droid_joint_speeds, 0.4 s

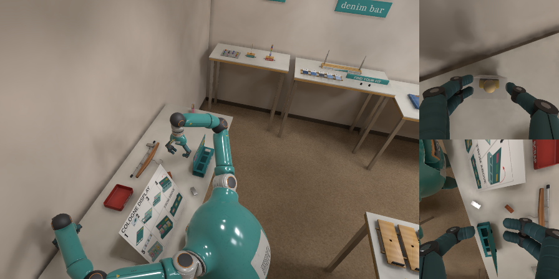R joints 161 86 -86 106 -47 115 -115, 361 -248 311, -1 0 -100, 100 -5 -1, 42, tips 0 -30 129, 12 29 130, -12 29 131. L joints 120 72 -82 76 -82 77 -75, 668 292 98, 30 -9 -95, -27 -96 1, 55, tips 0 37 145, 12 -35 147, -12 -35 147. Torso joints 375. Base. Camera -121 611 1307, 25 -70 -67, -92 -39 6

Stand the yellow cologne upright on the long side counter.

[0.00, 0.00, 0.00, 0.00, 0.00, 0.00, 0.00, 0.66, 0.000, 0.000, 0.000, 0.000, 0.000, 0.000, 0.000, 0.000, 0.000, 0.03, 0.00, 0.01, -0.02, 0.01, 0.04, -0.01, 0.70, 0.000, -0.008, -0.003, 0.000, 0.006, -0.002, 0.000, 0.007, -0.001, 0.000, 0.000, 0.000, 0.000]
